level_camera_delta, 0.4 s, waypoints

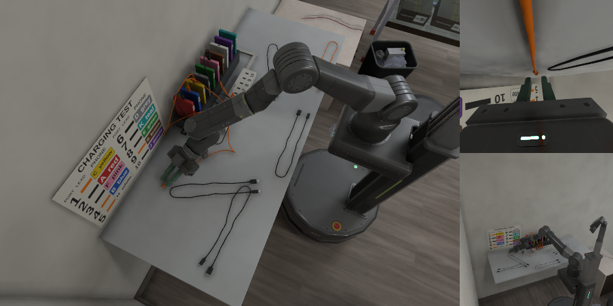R -225 962 384, -65 50 -57, 66 0 -75, 21. Base. Camera 991, 0 89 46, 100 0 0

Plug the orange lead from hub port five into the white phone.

R495513495500500500500 B500500500
